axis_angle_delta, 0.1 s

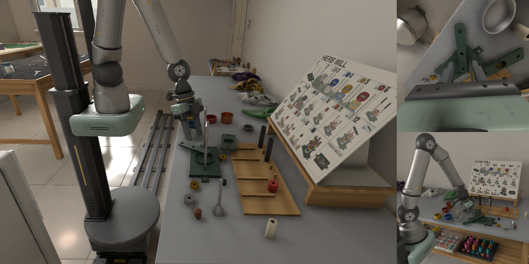R 397 -220 871, 25 -21 -95, 65 76 0, 44. Base. Camera 398 -891 1240, 2 88 -47, 100 -1 3

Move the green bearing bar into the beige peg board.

position: -0.1 -0.1 -0.5; rotation: -0.65 -0.62 -0.45 1.1
